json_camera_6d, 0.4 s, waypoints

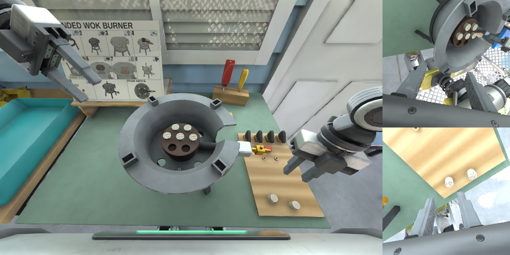R 289 125 348, -10 75 66, 90 35 -26, 36. L -225 -85 273, 59 71 37, 78 -39 -49, 62. Base. Head 0 52. Camera 496, 0 -62 -79
{"right": {"position": [0.289, 0.125, 0.348], "rotation": [0.426, -0.564, 0.707, 0.899, 0.350, -0.262], "gripper": 0.036}, "left": {"position": [-0.225, -0.085, 0.273], "rotation": [0.206, -0.583, 0.786, 0.779, -0.388, -0.492], "gripper": 0.062}, "base": [0.000, 0.000, 0.000], "head": [0.000, 0.908]}

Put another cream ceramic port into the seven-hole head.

{"right": {"position": [0.337, 0.220, 0.379], "rotation": [0.499, -0.534, 0.682, 0.860, 0.405, -0.312], "gripper": 0.036}, "left": {"position": [-0.225, -0.085, 0.273], "rotation": [0.206, -0.583, 0.786, 0.780, -0.387, -0.492], "gripper": 0.062}, "base": [0.000, 0.000, 0.000], "head": [0.002, 0.906]}
